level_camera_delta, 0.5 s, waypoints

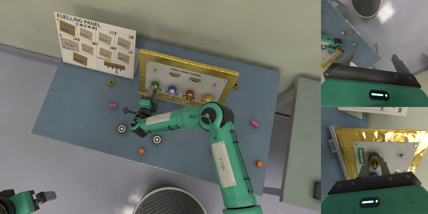R -38 1143 390, 25 29 92, -12 -94 33, 31. L -339 690 -80, 0 100 0, -91 0 -43, 110. Base. Camera 1324, 0 97 26, 100 0 0

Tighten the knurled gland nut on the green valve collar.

R501502500528535607469 L500500500500500500500 B500500500
